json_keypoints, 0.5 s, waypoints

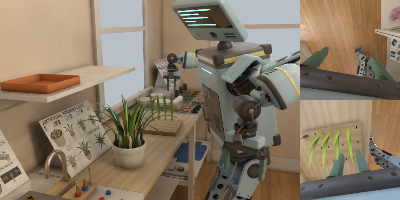R 176 -604 257, 3 9 -100, -95 31 0, 31. L 137 524 227, -1 2 -100, 63 -78 -2, 110. Base. Camera 517 1375 686, -9 -97 -24, -99 10 -2
{"right": {"points": [172.5, -614.4, 376.6, 200.0, -612.0, 257.1, 151.3, -596.0, 257.2]}, "left": {"points": [137.8, 521.1, 347.0, 178.0, 473.1, 225.7, 96.1, 574.1, 228.3]}, "base": [0.0, 0.0, 0.000]}

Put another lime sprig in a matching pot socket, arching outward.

{"right": {"points": [176.2, -607.0, 293.5, 203.5, -605.7, 173.8, 154.8, -589.8, 173.9]}, "left": {"points": [137.9, 521.2, 346.9, 178.1, 473.1, 225.7, 96.2, 574.1, 228.2]}}
